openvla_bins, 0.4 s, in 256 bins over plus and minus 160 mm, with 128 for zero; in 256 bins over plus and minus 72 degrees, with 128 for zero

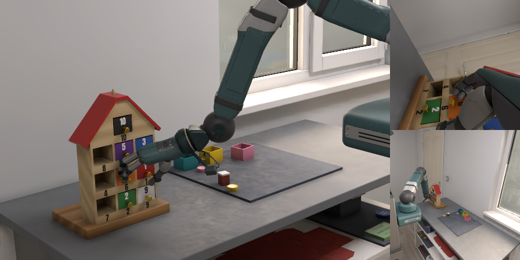R -136 118 1551, -48 66 58, -85 -19 -49, 58, tips 15 10 125, 21 83 125, 4 84 126. Base. Camera 638, -3 -97 -26

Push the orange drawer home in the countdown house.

126 127 130 128 128 128 157 128 128 128 128 128 128 128 128 128 128 128 128
